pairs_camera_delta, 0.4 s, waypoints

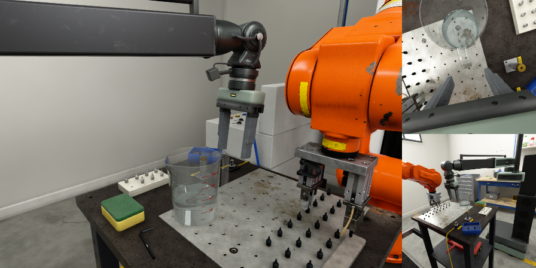R 80 36 609, -9 98 19, -62 -21 76, 69. Camera 339, -1 -96 -28

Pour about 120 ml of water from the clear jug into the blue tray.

position x=+0 y=-46 z=-13
